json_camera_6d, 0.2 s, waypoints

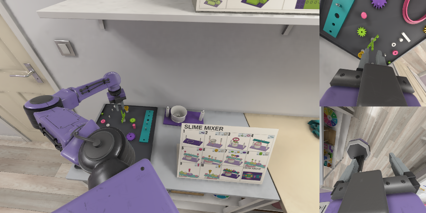R 452 456 127, 0 69 72, 53 61 -59, 94. L -248 6 870, 0 69 72, -91 30 -29, 24. Base. Head 58 46. Camera 771, 0 -69 -72
{"right": {"position": [0.452, 0.456, 0.127], "rotation": [0.848, -0.383, 0.366, 0.530, 0.613, -0.586], "gripper": 0.094}, "left": {"position": [-0.248, 0.006, 0.870], "rotation": [0.419, 0.655, -0.629, -0.908, 0.301, -0.290], "gripper": 0.024}, "base": [0.000, 0.000, 0.000], "head": [1.013, 0.808]}

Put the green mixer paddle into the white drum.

{"right": {"position": [0.452, 0.456, 0.127], "rotation": [0.848, -0.383, 0.366, 0.530, 0.613, -0.586], "gripper": 0.094}, "left": {"position": [-0.248, 0.012, 0.876], "rotation": [0.426, 0.653, -0.626, -0.905, 0.307, -0.296], "gripper": 0.024}, "base": [0.000, 0.000, 0.000], "head": [1.011, 0.808]}
